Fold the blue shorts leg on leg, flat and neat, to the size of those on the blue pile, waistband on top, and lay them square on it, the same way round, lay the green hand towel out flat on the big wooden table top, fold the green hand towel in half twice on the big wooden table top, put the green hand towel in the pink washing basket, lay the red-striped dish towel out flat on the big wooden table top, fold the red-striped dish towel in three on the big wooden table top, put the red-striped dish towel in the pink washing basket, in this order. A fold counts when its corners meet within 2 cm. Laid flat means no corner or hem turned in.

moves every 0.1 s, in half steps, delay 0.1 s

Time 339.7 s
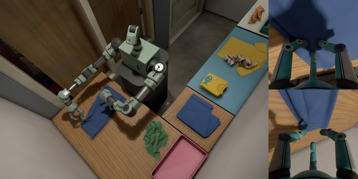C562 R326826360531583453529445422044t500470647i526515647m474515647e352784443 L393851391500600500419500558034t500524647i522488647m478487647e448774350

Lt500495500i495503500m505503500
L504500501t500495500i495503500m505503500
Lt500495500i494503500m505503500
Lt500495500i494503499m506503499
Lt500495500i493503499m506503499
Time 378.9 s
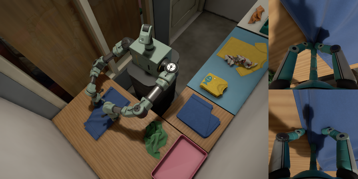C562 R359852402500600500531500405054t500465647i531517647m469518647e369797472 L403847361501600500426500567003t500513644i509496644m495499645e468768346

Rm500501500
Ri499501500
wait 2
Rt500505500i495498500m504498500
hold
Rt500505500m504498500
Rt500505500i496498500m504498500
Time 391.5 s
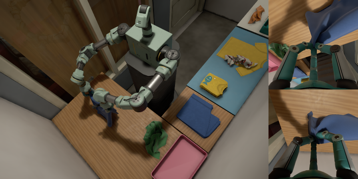C562 R359789397498600497540498408007t500501644i514509642m487510645e362744467 L406788361498600498419500559003t500513644i509496644m495499645e474716340

R506446477495486503500m530481477 L524448500500486502500
R506450475495486503500 L524452502498486502500
R508452475493486503500e505488472 L524454502498486502500
R508456475495484503500t500522484 L524458502497484504500
R510458475495482503500 L524460504498482502500
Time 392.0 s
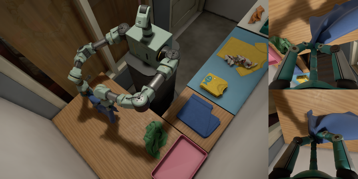C562 R360778391497600493550496413007t500501644i514509642m487509645e362739463 L411778361497600496413499550003t500513644i509497644m495499645e478710337

R511460473497480506500 L526462504498480502500
R511462471495480505500i480487487 L527464507500478502500
R511464469497478506500 L529464507499478504500
R514464468497478506500 L529466509500478502500
R516466468497478506500 L531466509498478502500
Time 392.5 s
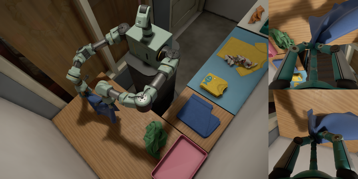C562 R361771385495599490563495422007t500501644i514510642m487510645e363735457 L416771362495600495407498536003t500513644i509497644m495499645e483706335

R518466466497478506500 L531468511500478502500
R516466466497478506500 L533468512498478502500
R518468465497478506500 L533468512500478502500
R518470465497478506500 L532470514498478502500
R520472465495478505500 L530472513499478504500
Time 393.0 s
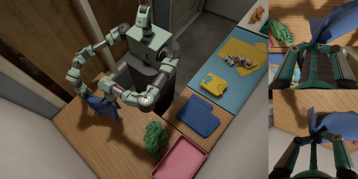C562 R364764377493599487575497434007t500501644i514510642m487509645e365732449 L422764364495600493402496520003t500513644i509497644m495499645e487702334

R520472467495478505500 L530474515497478504500
R522474467497478506500e521502459 L530474513500478502500
R524476467497478506500 L528476515500478502500
R526480468497478506500 L528478515500478502500
R525482470497478506500 L526482515498476502500
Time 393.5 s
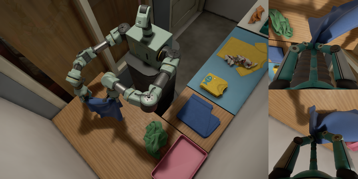C562 R368760369492598484585498448007t500501644i514510642m486509645e369731442 L427759367494599491400494503003t500513644i509497644m495499645e490700333

R525482472497478506500 L524484514498476502500
R527484472497478506500 L522486514497478504500
R527484474497478508500 L520486514499478504500e505506497
R529486472497478508500e517494472 L518486513499478504500e503508496
R531486475496478510500 L518488513499478504500
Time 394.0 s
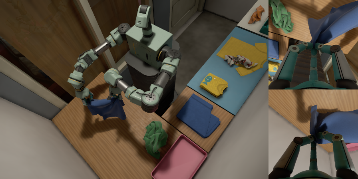C562 R374757362491598480593501463007t500501644i514510642m486509645e372731436 L432757369493599489401492486002t500512644i509497644m494499645e491699332

R531488473497478508500 L518488513497478504500
R533488473497480508500 L518490513497478504500
R531490473497480508500m531481476 L516488513499478504500
R533488473496480510500 L516488515499478504500
R531490475496478510500 L516490513500478502500
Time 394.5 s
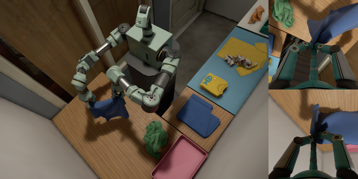C562 R380755356488597477597506478007t500501644i513510642m486509645e376730431 L435755371492599487405488470002t500512644i509497644m494499645e491699332

R533490473497478508500 L516490513498478502500m530515473
R533490473497478508500 L516490513497478504500
R535490473497480508500 L516490515497478504500
R535490473496480510500 L514492514499478504500
R535490473496480510500 L514492513499478504500
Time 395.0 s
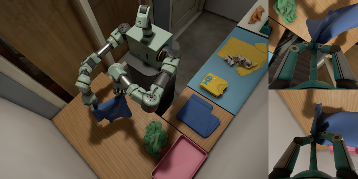C562 R387754349487595473599512494007t500501644i513510642m486509645e381731425 L438753374492598484412486455002t500512644i509497644m494499645e491698333

R533492471497478508500e534514467 L514492513499478504500
R535492471497478508500e536516468 L512492512497480504500
R535494471497478508500 L512494512497478504500t500479487
R535494473496480510500 L510494512497478504500
R533494475497480508500 L510496512499480504500
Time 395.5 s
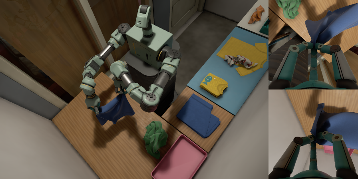C562 R394753342486594468598518510007t500501644i513510642m486509645e387733419 L441752376492598482421483441002t500512644i509497644m494499645e490698333

R530494479497482508500 L509496510500482502500
R523494484497486506500 L507496509500486502500
R518496489497490504500 L505496507500490502500
hold
R506496501 L503498505
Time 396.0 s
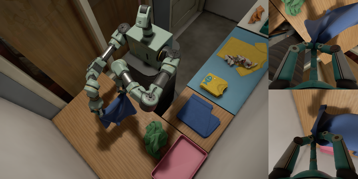C562 R399752337486593465595522520007t500501644i513511642m486508645e391734416 L442752377492598481428481433002t500512644i509497644m494499645e489699333

R503496505500500502500
hold
R501496504
hold
hold
hold
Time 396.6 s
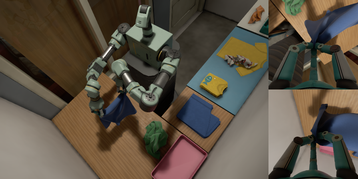C562 R399752337485593465595523520007t500501644i513511642m486508645e392734416 L442752377492598481429481433002t500512644i509497644m494499645e489699333

hold
L501496504
hold
hold
hold
hold
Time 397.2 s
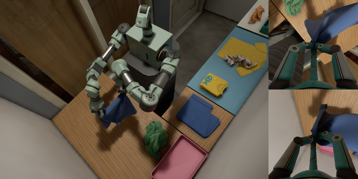C562 R399752337485593465595523520007t500501644i513511642m486508645e392734416 L442752377492598481429481433002t500512644i509497644m494499645e489699333

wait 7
B500500502
B500500509
B500500518
B500500528
B500500538
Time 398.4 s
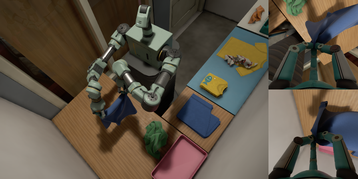C562 R405752333487593465594523525007t500501644i513511642m486508645e394734411 L446752375493598480432481429002t500512644i509498644m494499645e494699333

B500500548
B500500556
B500500563
B500501569
B500501575
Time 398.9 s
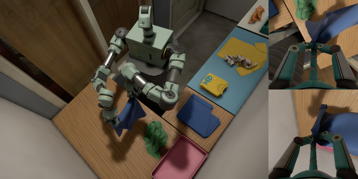C562 R432752317494593463587523543007t500501644i513511642m486508645e405734391 L464752366497598480448481417002t500512644i509498644m494499645e520699336

B500500580
B500500583
Rt500522484 B500500585
B500500586
B500500586
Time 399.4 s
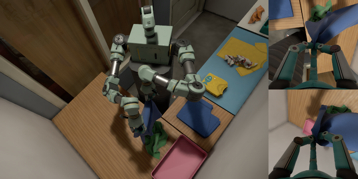C562 R476752304505593463571523567008t500502644i513511642m486508646e428733368 L492752361503598480474481405002t500512644i510498644m495499645e554699348

Ri481485486 B501501584
B500501580
B500500576
B500500572
B500500566
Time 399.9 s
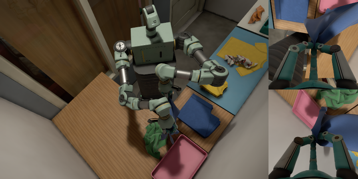C562 R516753304515593465551523583008t500502644i513512642m486508646e451733354 L517752363508598481499481402002t500512644i510498644m495499645e578699365

B500500558
B500500550
B500500542
B500500532
B500500522
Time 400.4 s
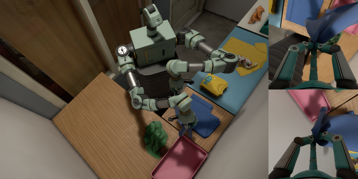C562 R546752311521593469534523591008t500502644i512512642m486508646e475733347 L535752369512598483519481404002t500512644i510498644m495499645e596699385

B500500512
B501500508
B502498516
B503496532
B504495549
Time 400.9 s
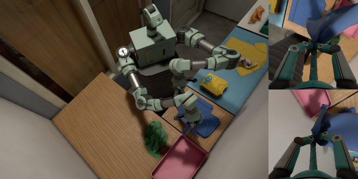C562 R554752314523593470528523593008t500502644i512512642m486508646e481734345 L539752371513598484525481405002t500512644i510498644m495499645e600699391

B505494561
B505493569
B506492571
B506493568
B505493561
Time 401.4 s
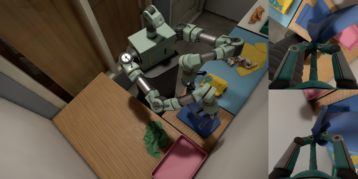C562 R584752328529593476505523597008t500502644i512512642m485508646e506734341 L556752380516598487546481413002t500512644i510498644m495499645e610699413

B503495548
B502496532
B501498515
B501498514
B501495527
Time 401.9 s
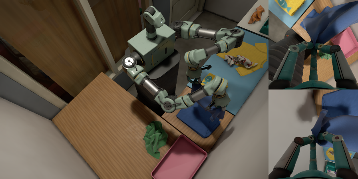C562 R596752337532593480495523597008t500502644i512512642m485508646e517733341 L563752385518598489555481419002t500512644i510498644m495499645e613699425

B502491546
B502488557
B502488559
B502490552
B502493537
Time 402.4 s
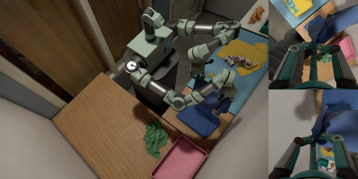C562 R611753353535593486477523595008t500502644i512512642m485507646e533734344 L570752395519598492569481430002t500512644i510498644m495499645e612699443

B501497517
hold
hold
hold
hold
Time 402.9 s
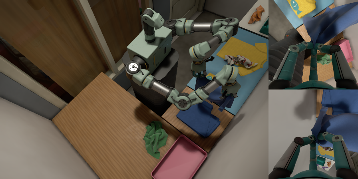C562 R614752356535593487474523594008t500502644i512513642m485507646e536734344 L571752397519598493571481433002t500512644i510498644m495499645e612699446

hold
hold
hold
hold
hold
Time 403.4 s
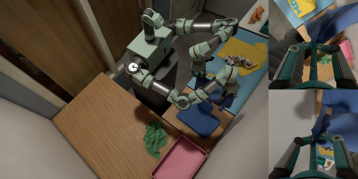C562 R614752356535593487474523594008t500502644i512513642m485507646e536734344 L571752397519598493571481433002t500512644i510498644m495499645e612699446

hold
hold
hold
hold
hold
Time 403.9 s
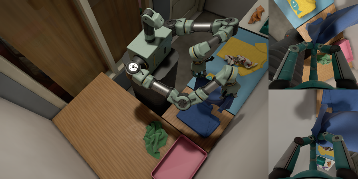C562 R614752356535593487474523594008t500502644i512513642m485507646e536734344 L571752397520598493571481433002t500512644i510498644m495499645e612699446

hold
hold
hold
hold
hold
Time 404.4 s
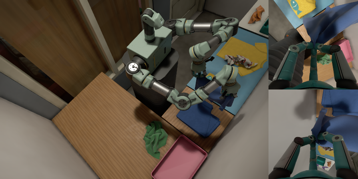C562 R614752356535593487474523594008t500502644i512513642m485507646e536734344 L571752397519598493571481433002t500512644i510498644m495499645e612699446

hold
hold
hold
hold
hold
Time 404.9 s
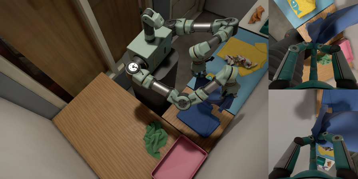C562 R614752356535593487474523594008t500502644i512512642m485507646e536734344 L571752397519598493571481433002t500512644i510498644m495499645e612699446

hold
hold
hold
hold
hold
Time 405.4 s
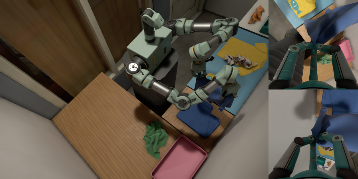C562 R614752356535593487474523594008t500502644i512512642m485507646e536734344 L571752397519598493571481433002t500512644i510498644m495499645e612699446

hold
hold
hold
hold
hold
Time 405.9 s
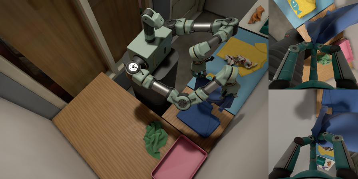C562 R614752356535593487474523594008t500502644i512512642m485507646e536734344 L571752397519598493571481433002t500512644i510498644m495499645e612699446

hold
hold
hold
hold
hold
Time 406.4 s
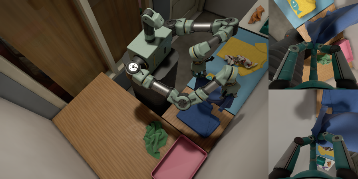C562 R614752356535593487474523594008t500502644i512512642m485507646e536734344 L571752397519598493571481433002t500512644i510498644m495499645e612699446

hold
R499500506 L501500504
R504504511502500498500 L507504509502500498500
R511510516505498497500 L513510516
R519514521507498495500 L519516521505498497500
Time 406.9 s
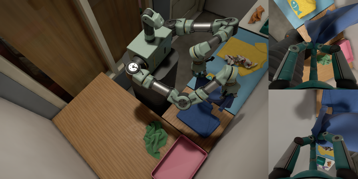C562 R615753358536593488474522594008t500502644i512512642m485507646e536735345 L572753398520598494571481432002t500512644i510498644m495499645e613699447

R522520526509498493500 L522522526505498497500
R526524529509498493500 L526524529505498495500
R525526531512496492500 L526526529505498495500
R524528528512496492500 L524528528507498495500
R522528526512496492500 L522528526507498495500
